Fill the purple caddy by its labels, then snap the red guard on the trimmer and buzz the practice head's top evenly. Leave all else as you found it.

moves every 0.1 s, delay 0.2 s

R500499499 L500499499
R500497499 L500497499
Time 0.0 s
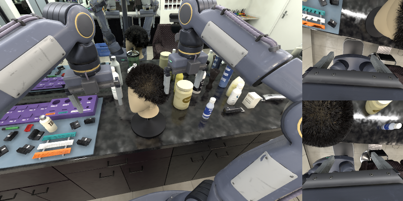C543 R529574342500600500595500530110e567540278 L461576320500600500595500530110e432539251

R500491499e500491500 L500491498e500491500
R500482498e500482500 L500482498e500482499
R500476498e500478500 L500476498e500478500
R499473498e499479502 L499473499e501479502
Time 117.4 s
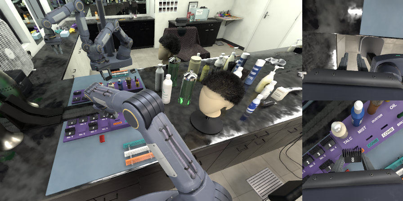C543 R441647371504597525599500485049e496566308 L380616265500600500595500530025e451536237

R475526498500477501500
R486526498500488501500
R495522498
R501512499
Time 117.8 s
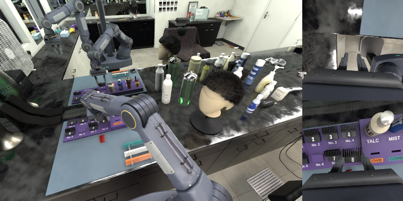C543 R427658370493597525595500530049e493574313 L381616265500600500595500530025e451536237

hold
hold
R501499499
hold
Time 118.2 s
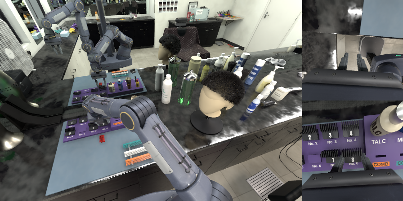C543 R427663370492597524595500531049e492577314 L381616265500600500595500530025e451536237

R501502499502500500500
R502504499
R502503499502500500500
R502502500
R501503499
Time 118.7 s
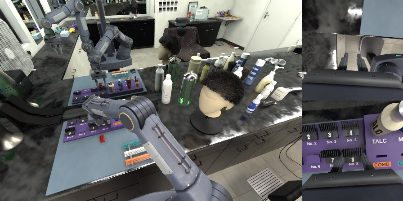C543 R427664370492596526595500531049e491576313 L381616265500600500595500530025e451536237

R501504499
R501504499
R501503500
hold
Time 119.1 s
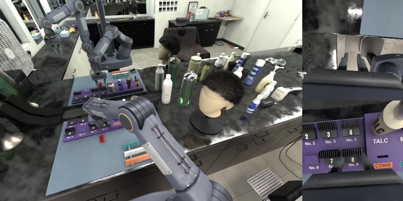C543 R427666370492596527595499531049e491577313 L381616265500600500595500530025e451536237

R501500499
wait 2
R502500499500500500510
R502500499500500500505
hold
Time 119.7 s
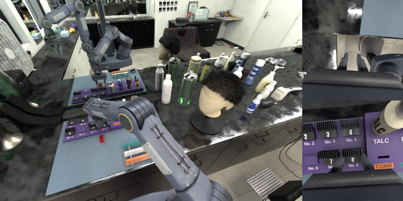C543 R427667370492596527595499531049e490577313 L381616265500600500595500530025e451536237

hold
R502491497
R503477494
R508469490500491501500
